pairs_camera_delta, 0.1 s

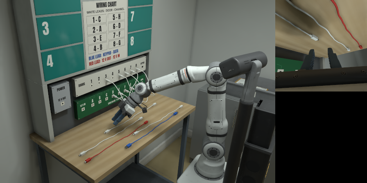R -120 156 1341, -66 73 15, 25 41 -88, 33. Base. Camera 774, 2 -91 -41

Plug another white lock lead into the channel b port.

position x=-24 y=+20 z=+23 rotation rx=-0.3 ry=-6.3 rz=-3.0 | base forward=+0 left=+0 turn_left=+0.0
